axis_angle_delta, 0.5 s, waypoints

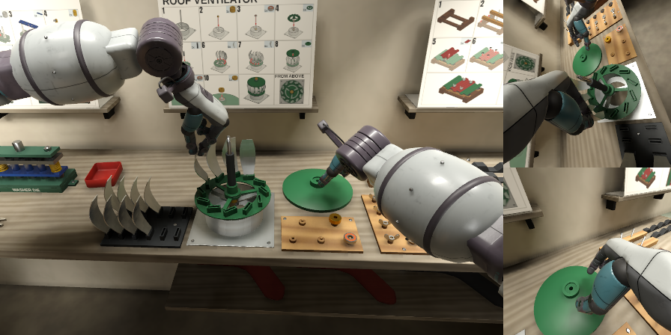R 940 -153 69, 22 49 -84, 91 -41 0, 38, tips 21 18 153, 22 98 154, 8 54 93. L 755 140 189, -2 36 -93, -69 67 28, 0, tips 21 -47 153, 25 -63 155, 9 -56 78. Base. Camera 196 -264 574, 75 36 -55, 41 -91 -3

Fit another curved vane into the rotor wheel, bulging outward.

right position: 0.0 0.0 0.0; gripper: 3.8; thumb: 0.1 0.1 0.0; index: 0.0 -0.1 0.0; middle: 0.0 0.1 -0.1
left position: 1.3 0.1 -0.5; rotation: -0.06 1.00 -0.06 7.2; gripper: 0.0; thumb: 0.2 -1.0 -0.3; index: 0.1 0.8 -0.3; middle: 0.0 0.0 0.0
base: 0.0 0.0 0.0
